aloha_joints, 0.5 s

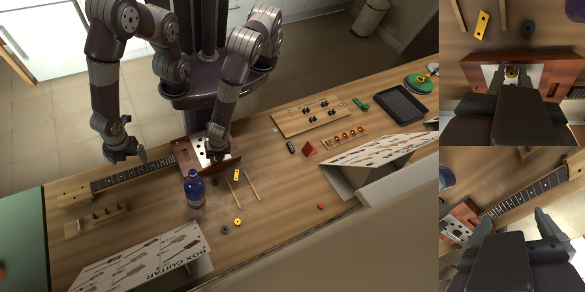R joints 53 11 29 115 0 25 -32, 247 -434 196, 0 -1 -100, -34 -94 0, 94. L joints -51 38 35 85 0 23 38, 307 -115 75, -1 1 -100, -22 -98 -1, 32. Torso joints 732. Base. Camera 702 -325 948, -44 24 -86, 41 91 5
[-0.887, 0.657, 0.609, 1.488, 0.007, 0.403, 0.662, 0.34, 0.916, 0.184, 0.515, 2.002, -0.002, 0.432, -0.565, 1.00, 0.732, 0.000, 0.000, 0.000]

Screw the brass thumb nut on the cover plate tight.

[-0.887, 0.651, 0.610, 1.495, 0.018, 0.393, 1.861, 0.34, 0.916, 0.184, 0.515, 2.002, -0.003, 0.432, -0.565, 1.00, 0.732, 0.000, 0.000, 0.000]
